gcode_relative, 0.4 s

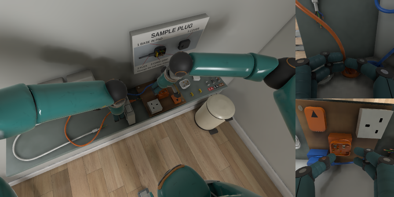R 519 -118 76, 27 3 -96, -17 99 -2, 35, tips 0 -27 145, 12 26 146, -12 25 146. L 497 103 46, 24 6 -97, 97 -4 24, 0, tips 0 8 130, 12 -11 129, -12 -6 132. Base. Camera 212 94 633, 43 -21 -88, -35 -93 5

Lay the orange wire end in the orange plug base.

T1 G91 G1 X-11.1 Y21.4 Z6.4 A-8.6 B-6.0 C12.6 S22.0
T1 M100 (thumb) 0.0 3.6 0.1
T1 M100 (index) 0.0 -2.4 -0.5
T1 M100 (middle) 0.0 -3.2 0.0
